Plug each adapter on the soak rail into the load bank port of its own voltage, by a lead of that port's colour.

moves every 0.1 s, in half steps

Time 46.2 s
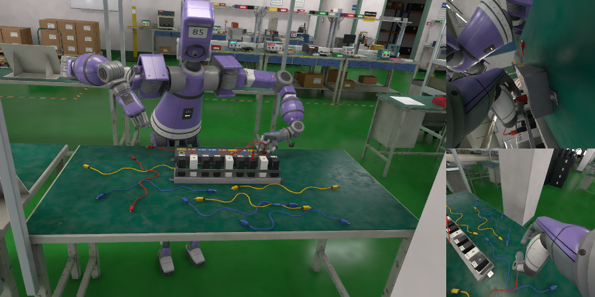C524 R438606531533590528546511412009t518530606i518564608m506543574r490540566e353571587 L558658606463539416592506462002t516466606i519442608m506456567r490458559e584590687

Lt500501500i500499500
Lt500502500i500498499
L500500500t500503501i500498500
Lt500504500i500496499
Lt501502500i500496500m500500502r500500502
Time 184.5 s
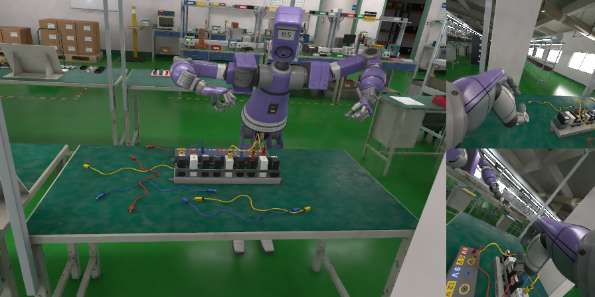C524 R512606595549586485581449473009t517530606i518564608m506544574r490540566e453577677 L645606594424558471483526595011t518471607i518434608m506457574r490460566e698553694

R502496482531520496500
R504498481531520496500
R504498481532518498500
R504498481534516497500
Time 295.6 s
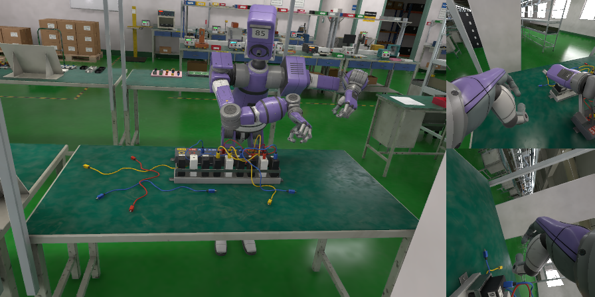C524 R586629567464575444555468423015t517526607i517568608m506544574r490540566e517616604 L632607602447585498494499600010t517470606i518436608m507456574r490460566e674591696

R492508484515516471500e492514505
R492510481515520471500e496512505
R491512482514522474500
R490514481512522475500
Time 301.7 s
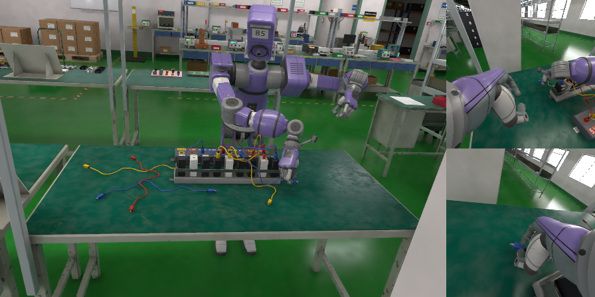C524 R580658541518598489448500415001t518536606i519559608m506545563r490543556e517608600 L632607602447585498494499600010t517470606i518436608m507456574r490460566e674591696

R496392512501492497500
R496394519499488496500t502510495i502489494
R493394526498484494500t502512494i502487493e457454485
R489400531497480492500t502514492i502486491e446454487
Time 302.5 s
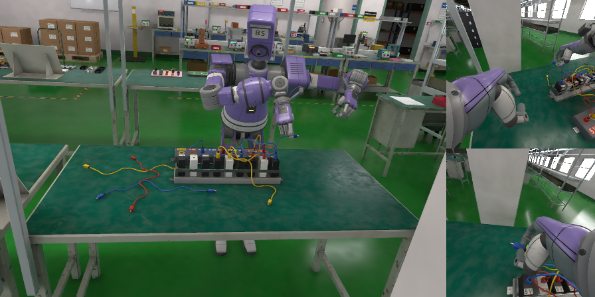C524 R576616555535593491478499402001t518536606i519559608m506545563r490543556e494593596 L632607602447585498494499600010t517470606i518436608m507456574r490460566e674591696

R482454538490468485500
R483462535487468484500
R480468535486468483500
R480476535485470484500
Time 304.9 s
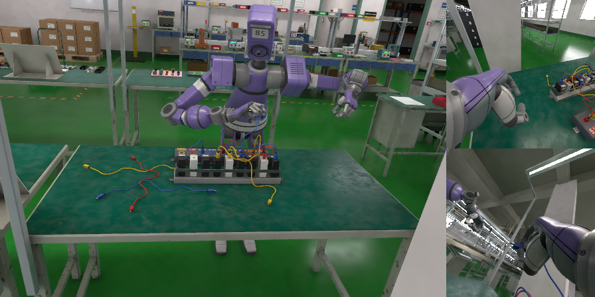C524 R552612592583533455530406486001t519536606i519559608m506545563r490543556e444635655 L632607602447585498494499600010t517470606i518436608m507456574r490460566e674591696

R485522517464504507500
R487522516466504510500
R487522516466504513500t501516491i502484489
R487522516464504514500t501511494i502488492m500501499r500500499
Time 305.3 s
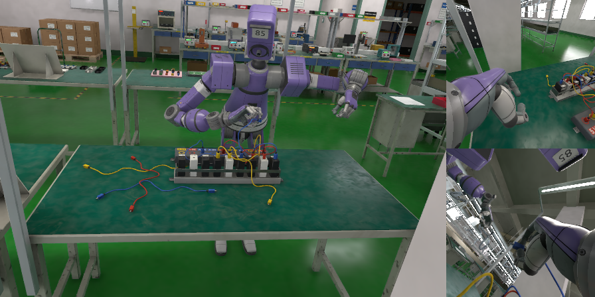C524 R549617596579526444538408511001t519536606i520559608m506545563r490543556e447640665 L632607602447585498494499600010t517470606i518436608m507456574r490460566e674591696

R487522513467502515500t500507497i500492495
R487522513468502516500
R487524513467504519500i497492495e499502524
R489524512468504521500t501507496i501492495e497498521
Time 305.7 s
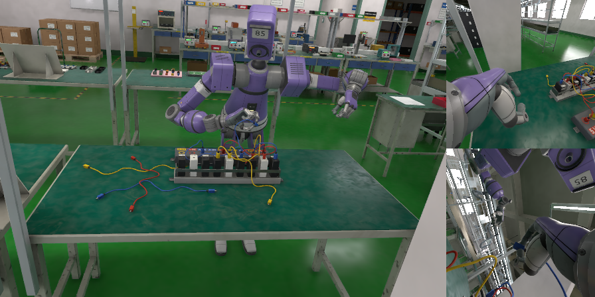C524 R545622598574521436550420532002t518536606i518559607m506546562r490543555e448641672 L632607602447585498494499600010t517470606i518436608m507456574r490460566e674591696

R489524512469504523500e492492517
R488524510470504524500e487486513
R489524509473504525500
R489526509473504525500
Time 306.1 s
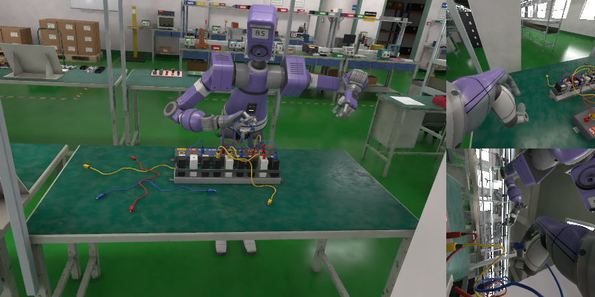C524 R543627600568519430564439546002t519535606i519559607m506546562r490543555e445639675 L632607602447585498494499600010t517470606i518436608m507456574r490460566e674591696

R489528509473502528500
R489528509474502529500
R489528509475504528500
R489532509477504530500
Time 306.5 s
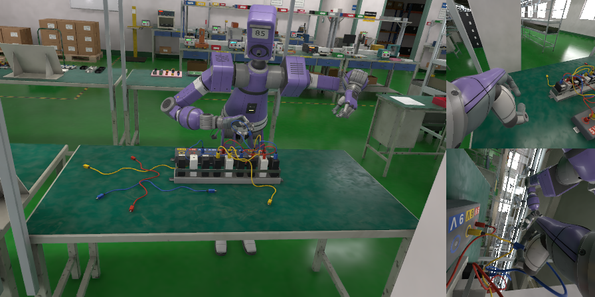C524 R540634602563518424576465555002t519535606i519559607m506546562r490543555e441634676 L632607602447585498494499600010t517470606i518436608m507456574r490460566e674591696

R490536507478504529500t500509496i501492497r500500501
R492538505481502529500
R493542507481502529500
R492544505485502524500
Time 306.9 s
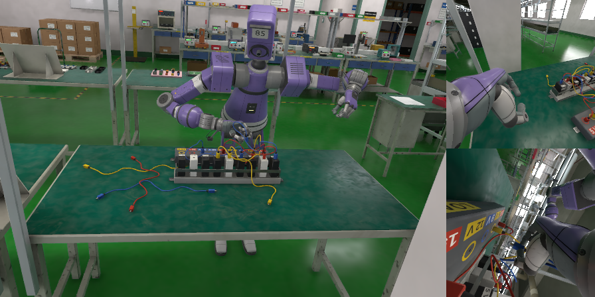C524 R538643604557519420582491556002t518536606i518559608m506546562r490543556e436627675 L632607602447585498494499600010t517470606i518436608m507456574r490460566e674591696

R493544504490502518500
R497534502495502511500
R498524501
R500514500
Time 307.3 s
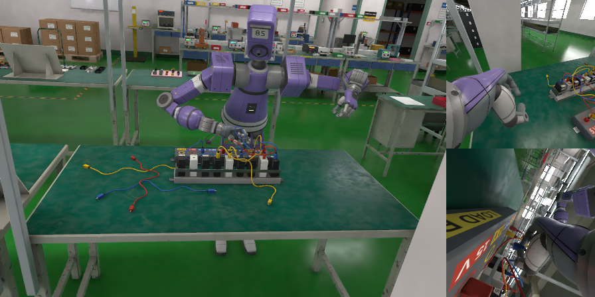C524 R537649604555520419583498556002t518536606i518559608m506546562r490543556e435627676 L632607602447585498494499600010t517470606i518436608m507456574r490460566e674591696

hold
hold
hold
hold
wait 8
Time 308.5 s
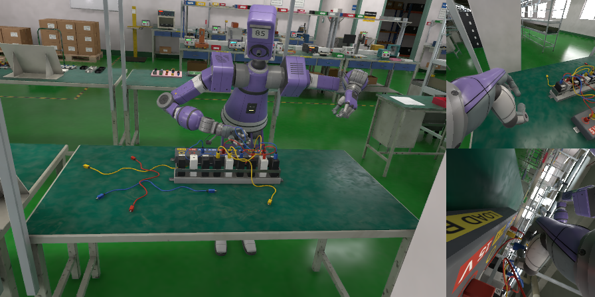C524 R537650604555520419583498556002t518536606i518559608m506546562r490543556e436627676 L632607602447585498494499600010t517470606i518436608m507456574r490460566e674591696

R497510499502498503500
R497520499506498506500
R499520498505500504500
R499516498
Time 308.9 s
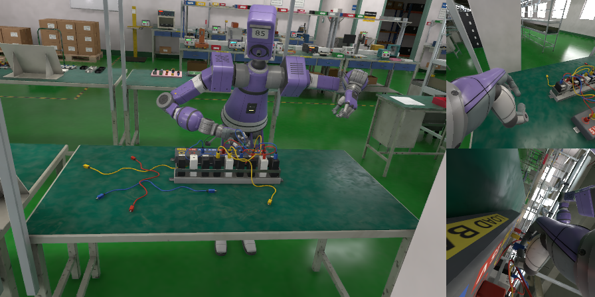C524 R537653604555524420583499556002t518536606i518559608m506546562r490543556e435627674 L632607602447585498494499600010t517470606i518436608m507456574r490460566e674591696

R500510500
R500506500
R500506500
hold
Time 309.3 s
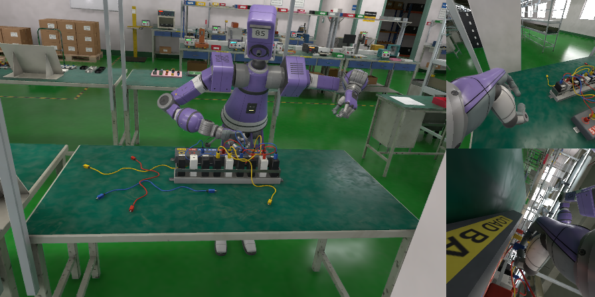C524 R537655604555524420583499556002t518536606i518559608m506546562r490543556e436628675 L632607602447585498494499600010t517470606i518436608m507456574r490460566e674591696

R500504500
R500506500
R500506500
R498506501t501510495i502490495
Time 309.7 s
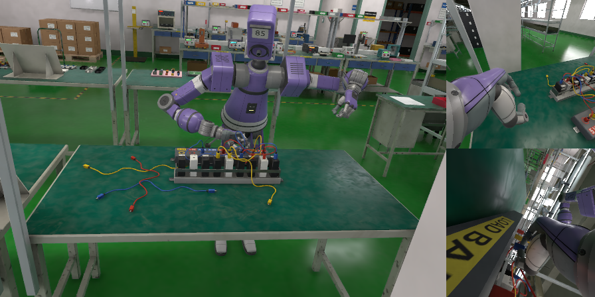C524 R537655604555524420583499556001t517536606i518559608m506546562r490543556e437629675 L632607602447585498494499600010t517470606i518436608m507456574r490460566e674591696

R498506501t502512494i503488493
Rt502514493i503487492
R499504498t503515491i502485490
Rt503516490i499483489
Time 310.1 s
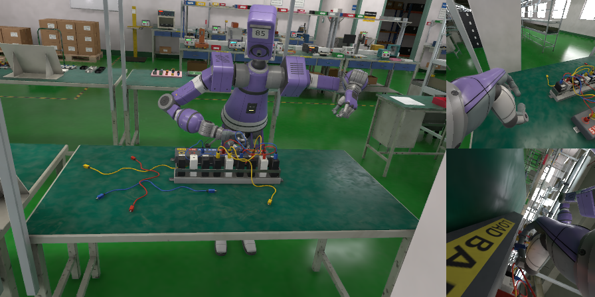C524 R537656604555524420583499556000t516537606i522559609m506546562r490543556e437629676 L633607602447585498494499600010t517470606i518436608m507456574r490460566e674591696

Rt504517489i499482488
Rt504516490i502483488
Rt503512493i502486492r500500499
Rt502509495i502490494
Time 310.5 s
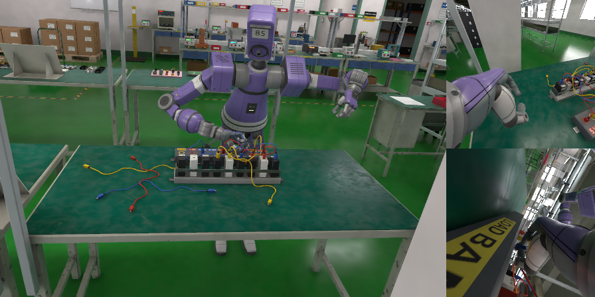C524 R537656604555524420583499556001t517536606i518559609m506546562r490543555e437629676 L632607602447585498494499600010t517470606i518436608m507456574r490460566e674591696

hold
hold
R500502500
R499504498
R499506498t502510495r500500501
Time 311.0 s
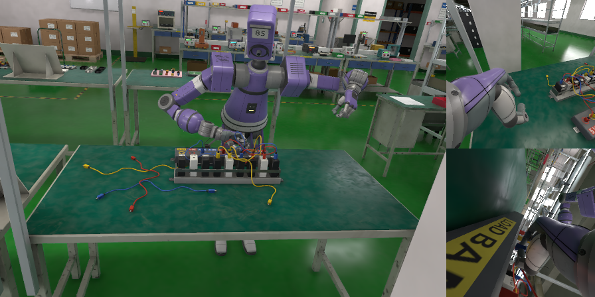C524 R537656604555524420583499556001t517536606i518559609m506546562r490543555e437629676 L632607602447585498494499600010t517470606i518436608m507456574r490460566e674591696

Rt502512494i502488493
R500508500t502514493i503486492
R500510500t502515491i503484490
R499510498t503517490i504483489
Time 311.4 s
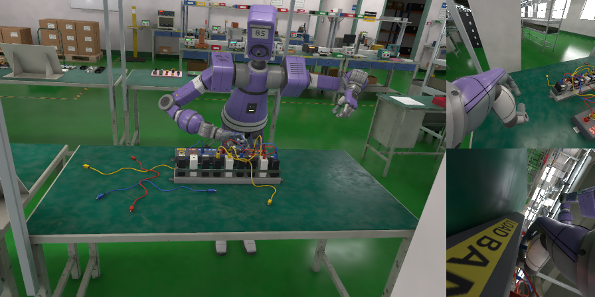C524 R537657604555524420583499556001t516537606i518559608m506546562r490543556e438630677 L632607602447585498494499600010t517470606i518436608m507456574r490460566e674591696

R499510498t504519488i504481487
R499510498
R500510500i504482488
R500512500
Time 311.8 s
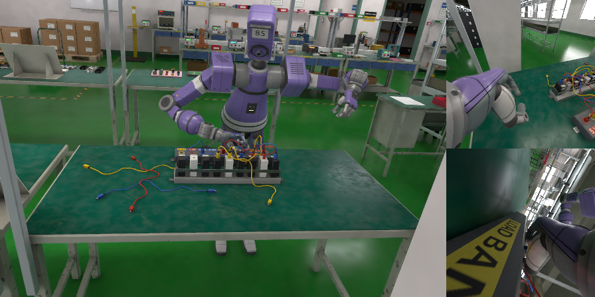C524 R537658603555523420583499556000t516537606i518559608m506546562r490543556e438631677 L632607602447585498494499600010t517470606i518436608m507456574r490460566e674591696

R498510501
R498510501
hold
hold
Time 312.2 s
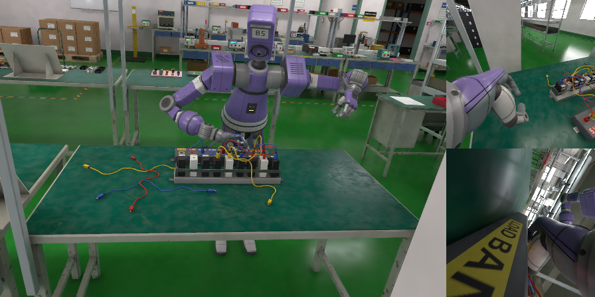C524 R537659603555523420583499556000t516537606i518559608m506546562r490543556e439631677 L633607602447585498494499600010t517470606i518436608m507456574r490460566e674591696

R497508502
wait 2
R498504501t503515491i503485491
R498500501t502511494i502488494
R498498501498500501500t502508496i502491495
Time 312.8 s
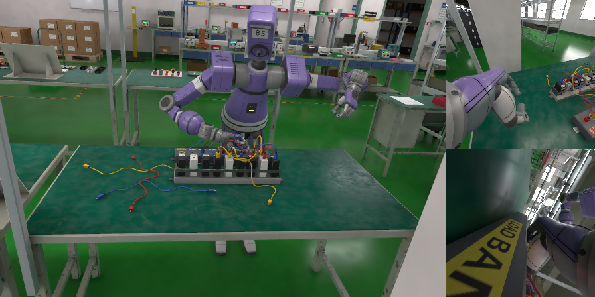C524 R537659603555524420583499556000t516537606i518559608m506546562r490543556e438631677 L633607602447585498494499600010t517470606i518436608m507456574r490460566e674591696

R500494500t502506497i502492496
Rt501505498i501494497
Rt500504498i500495497m500500501
Rt500503498i500495498m500499502r500500501
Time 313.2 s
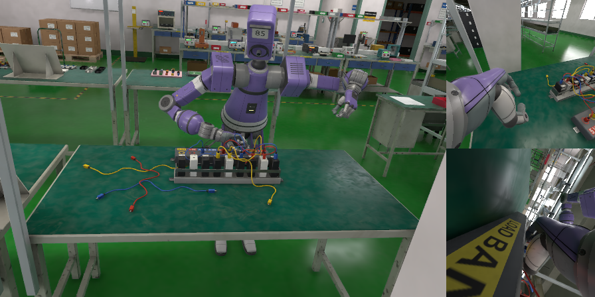C524 R537658603555523420583500556001t518536607i518559608m506546562r490543556e438631677 L632607602447585498494499600010t517470606i518436608m507456574r490460566e674591696

Ri501496498r500499502
Rm500499503r500499502
Rt500503499m500499503r500499502
Ri500497498m500499503r500499502
Rt499502499m500500502r500499502
